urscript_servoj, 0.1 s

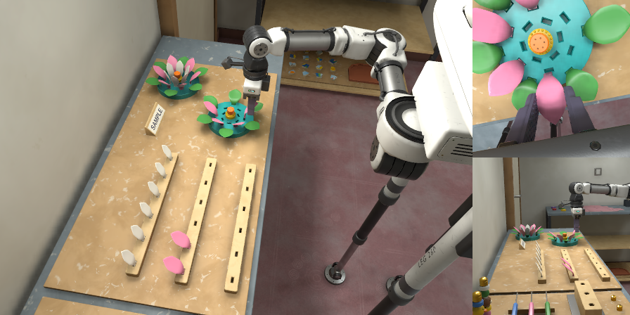R joints 94 93 -83 115 97 -95 -158, 592 -259 887, -1 1 -100, 0 -100 -1, 33. Torso joints 569. Base. Camera 534 580 1652, 7 -63 -77, -99 -16 4
servoj([1.6445, 1.6288, -1.4435, 2.0154, 1.6892, -1.6649, -2.7626])
rq_move(178)
set_torso([0.569])
set_base([0.000, 0.000, 0.0000])

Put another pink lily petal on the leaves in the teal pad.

servoj([1.6452, 1.6243, -1.4480, 2.0174, 1.6826, -1.6615, -2.7615])
rq_move(185)
set_base([0.000, 0.000, 0.0001])
